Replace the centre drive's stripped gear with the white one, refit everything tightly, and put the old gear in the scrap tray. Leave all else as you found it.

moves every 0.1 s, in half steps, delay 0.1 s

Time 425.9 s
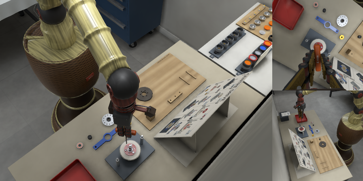C556 R496692343500600500504500600015e442591427

R537516565502402501500
R535518566500400500500
R532516567500400500500
R532516567501402498500
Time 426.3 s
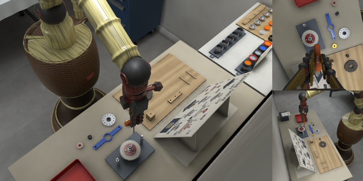C556 R503695354499600500446500584015e444589432

R533516565503402499500
R534518563503402499500
R534516563500400500500
R533518565500400500500
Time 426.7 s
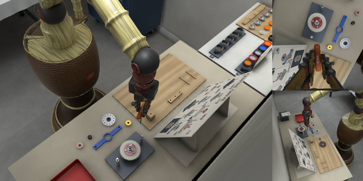C556 R510699367500600500405500530015e446588437

R533516565501402498500
R531516561503404499500
R529516556501410498500
R522526544500430500500
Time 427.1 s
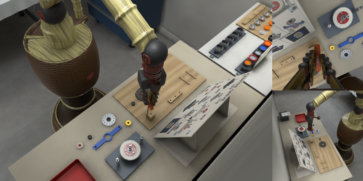C556 R518704379500600500408500461015e449588442

R514534530500454500500
R505532515501476498500
R500522504501490498500
R496508500
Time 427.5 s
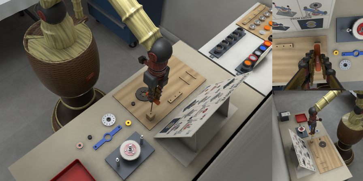C556 R522710386500600500428500431015e452589444

hold
R497496501
hold
hold
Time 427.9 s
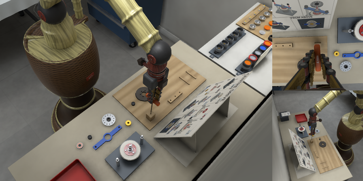C556 R522712386500600500429500430015e452589443

hold
R497498498
R495498497
hold
hold
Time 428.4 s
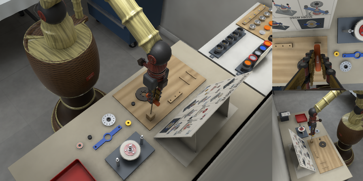C556 R522712386500600500429500430015e452590443

hold
R497500501
R498504499
R498504499
R498502499
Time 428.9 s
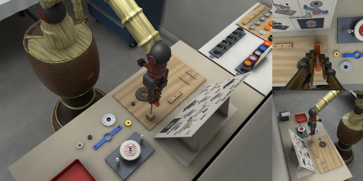C556 R521713386500600500429500430015e452590443

R497504501
R497508501
hold
hold
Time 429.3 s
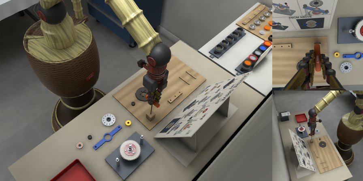C556 R522714386500600500429500430015e453591442

hold
hold
R496508500
R497522501
R497534501
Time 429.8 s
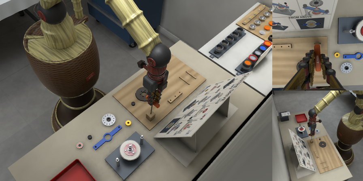C556 R522715386500600500429500430015e453591442

R497534501
R497526501
R494518501500500500519
hold
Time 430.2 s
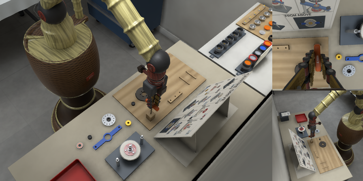C556 R522723386500600500429500430015e455594440

R497502501
hold
hold
hold
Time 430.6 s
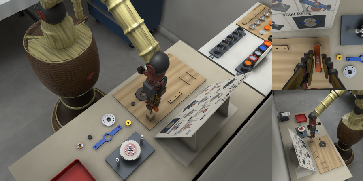C556 R522724386500600500429500430030e456594440

R497494501
R497480501
R497464498498502499500
R488442493498506499500
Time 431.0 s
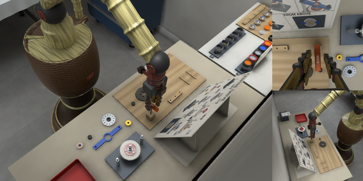C556 R522723386500600501429500430034e455594440

R475434483500514500507
R449450461500530500500
R425480442502546501500
R411498431502554501500
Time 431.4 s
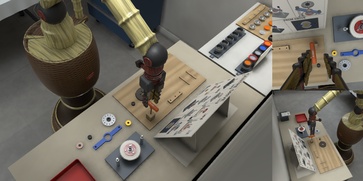C556 R517712382500600499422500438035e450589442

R409502430500556500500
R406500435498558499500
R402500445499558502500
R398498452499556502500
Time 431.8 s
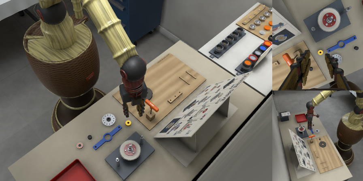C556 R499713368501600500404501473041e442588437

R395502457499556502500
R394502463499556502500
R392502469499556502500
R393502472499556502500
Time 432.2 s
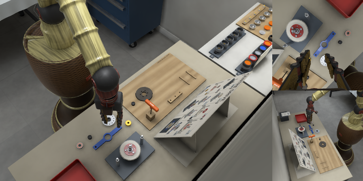C556 R475714358501600501402500518041e431586434

R393508472499556502500
R401522474499552502500
R410534475499546502500
R428548484499538502500
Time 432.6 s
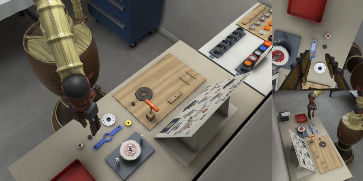C556 R456716353501600500413501550041e424586432

R446554488499528502500
R463560496499520502500
R472562497499514502500
R482566498499508502500
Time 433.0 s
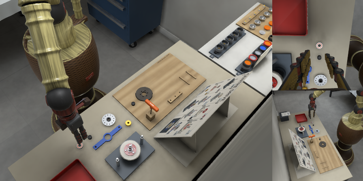C556 R444727350501600501427500568041e421590425

R488566500499504502500
R493564503
R498556503498502499500
R501540503
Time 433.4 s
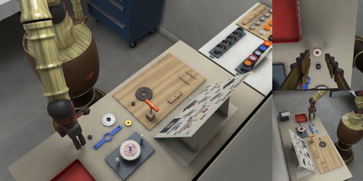C556 R441743349500600501430499571041e422599417

R500526504
R501510503
hold
hold
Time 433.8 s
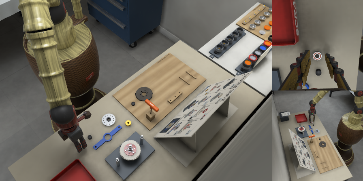C556 R441748349500600501430500572041e423601415

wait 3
R500496504
R501496506
hold
hold
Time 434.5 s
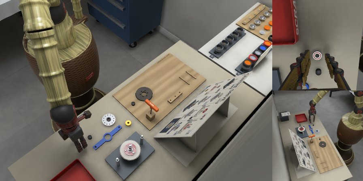C556 R442748349500600500430500572041e423601415

hold
R499506502
R499514502
R501518503
R501512503
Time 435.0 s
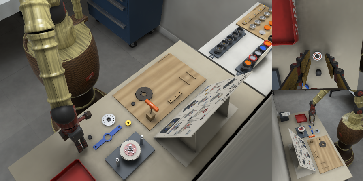C556 R442750349500600500430500572041e423602414

R501506503
hold
hold
R498496503500500500460
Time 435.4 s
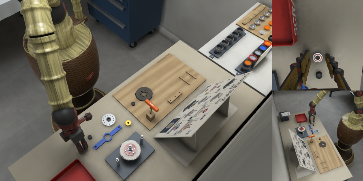C556 R442752349500600500430500572041e424603413

hold
hold
hold
hold
hold
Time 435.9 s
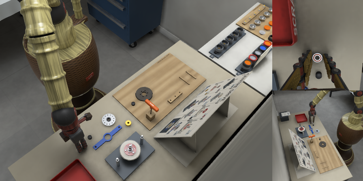C556 R442752349500600500430500572028e423603413

hold
hold
hold
hold
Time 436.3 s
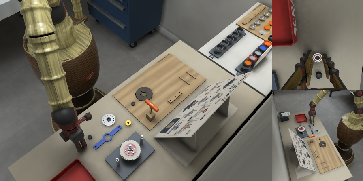C556 R442752349500600500430500572026e423603413

hold
hold
R501478503
R501458503
R502430501
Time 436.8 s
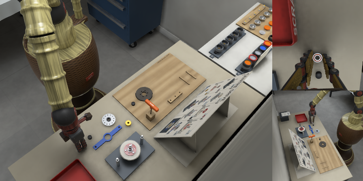C556 R442751349500600501430500572026e423602414

R506416501
R523408497
R543414496
R573430488
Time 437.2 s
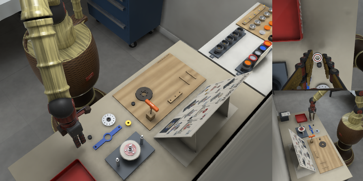C556 R444736349500600500430500572026e422594421

R597448484500498500500
R611462484
R613468485
R613470485
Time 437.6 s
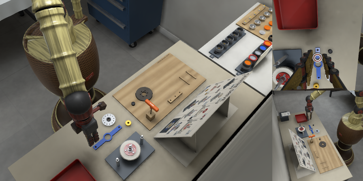C556 R461725346499600500430499571026e429593423

R612470486
R609472487
R602474487
R584486489
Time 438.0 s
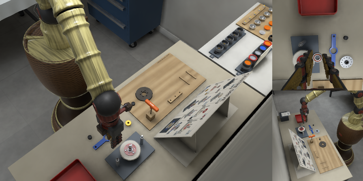C556 R484719342499600500430499571026e440597420

R564498492
R534512498
R513514501
R501510503
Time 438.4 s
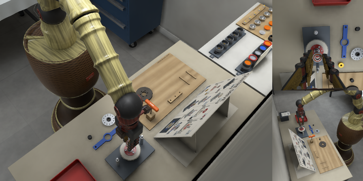C556 R498719340500600500429499571026e447602417

hold
hold
hold
R501498503
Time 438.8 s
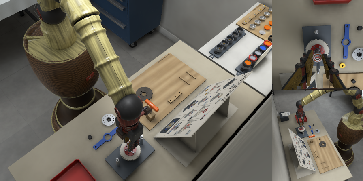C556 R498721340500600500429500571026e447603417

R501500503
R501502503500498500500
R500506504
R498508503
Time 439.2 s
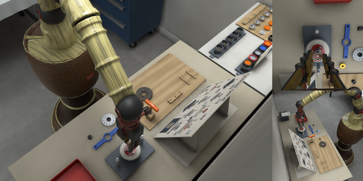C556 R499722340500600500429500570026e448603417

R498510503
R499508502
R501508503
R501508503
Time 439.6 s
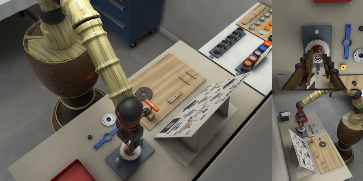C556 R499725339500600500429500570026e448605416

R500508504
R498508503
R498510503
R501514503
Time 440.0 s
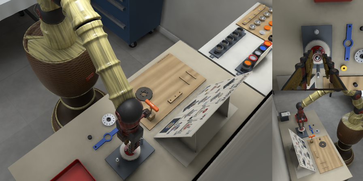C556 R499726340500600500429500570026e448605416

R501510503
R500508504
R500506504
R500508504
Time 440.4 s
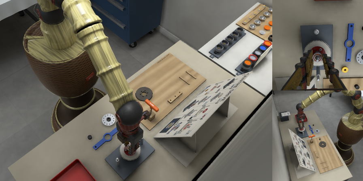C556 R499729340500600500429500570026e449607415

R501506503
hold
hold
R501500503500500500513
hold
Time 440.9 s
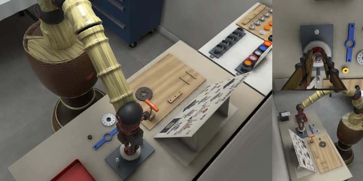C556 R499731340500600500429500570026e449607414

hold
hold
R498496503
hold
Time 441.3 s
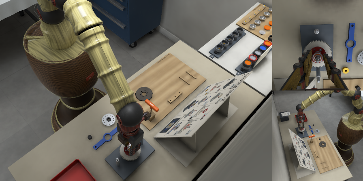C556 R499731340500600501429499570035e449608414

R498486503
R499474502
R499452502
R495430504
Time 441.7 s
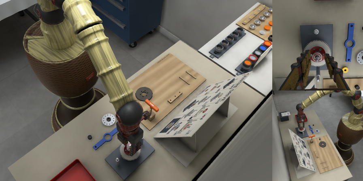C556 R499729340500600500429500570039e449607415

R479432520500500500516
R452460541
R427494558500502500500
R416512564
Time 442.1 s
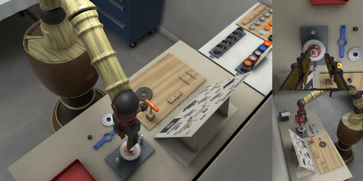C556 R492718345500600500429500570039e442596423

R420526561
R430540556
R445552544
R460558531
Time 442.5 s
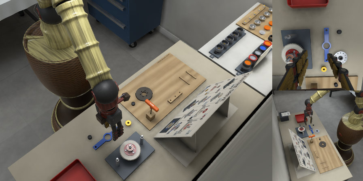C556 R478724355501600500429501571055e436592428

R476562520
R486564515
R492564509
R494558506
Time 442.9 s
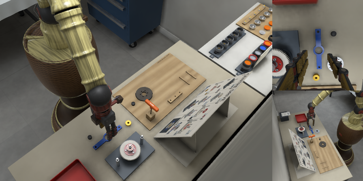C556 R473737360500600500430500571055e436596425

R498546503
R499530502
R501516503
R498506503
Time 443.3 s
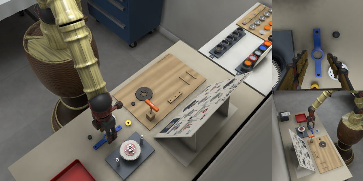C556 R472748360500600500430500571055e438601421

hold
hold
hold
R501504503
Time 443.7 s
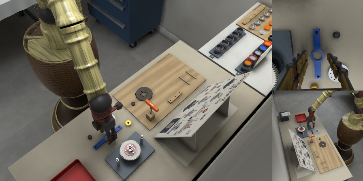C556 R472749360500600500430500571055e438601420

R501514503
R501518503
R499512502
R499504502
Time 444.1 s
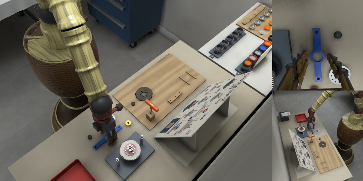C556 R472752360500600500430500571055e439603419

hold
hold
R501496503500500500460
R501496503500500500460
R501496503500500500460
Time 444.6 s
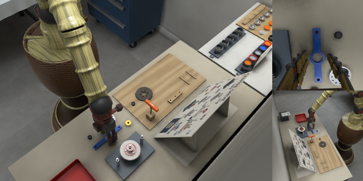C556 R472752360500600500430500571055e439604419

hold
hold
R498496503500500500460
R499498502500500500460
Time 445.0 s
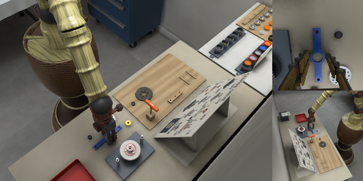C556 R472752360500600500430500571043e439604419

R499498502500500500460
hold
hold
hold
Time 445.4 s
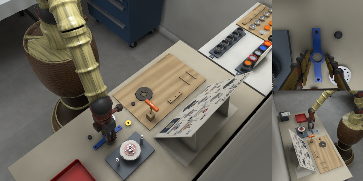C556 R472752360500600500430500571040e439604419

hold
hold
hold
R499482502
R499462502
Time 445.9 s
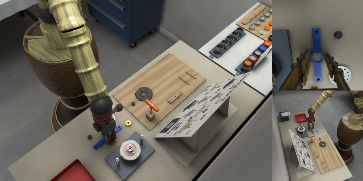C556 R472752360500600501430500571040e439604419

R499432502
R501414503
R507404497
R515406491
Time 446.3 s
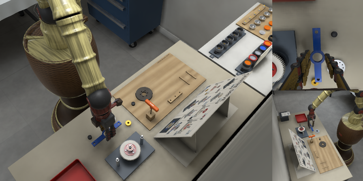C556 R472739360500600500430500571040e437597424

R534414476
R550424465
R568442450
R581456441
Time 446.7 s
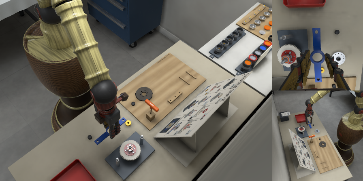C556 R480723354500600500430500571040e436593427

R583470441
R577480444
R555504461
R532526478497498498500
